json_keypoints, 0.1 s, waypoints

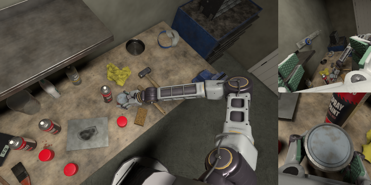R 541 -329 40, 61 40 -68, 54 -84 0, 70. L 326 110 708, 21 -98 -7, -98 -20 -7, 112. Camera 298 -81 989, 19 -35 -92, -77 -64 9
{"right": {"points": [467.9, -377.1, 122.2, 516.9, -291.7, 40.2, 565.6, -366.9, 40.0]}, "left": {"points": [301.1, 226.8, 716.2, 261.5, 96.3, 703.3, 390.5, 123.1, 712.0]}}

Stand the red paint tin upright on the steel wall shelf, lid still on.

{"right": {"points": [465.4, -376.3, 154.6, 517.5, -295.4, 72.4, 561.1, -363.2, 72.7]}, "left": {"points": [301.3, 226.9, 716.3, 261.7, 96.4, 703.5, 390.7, 123.2, 712.3]}}
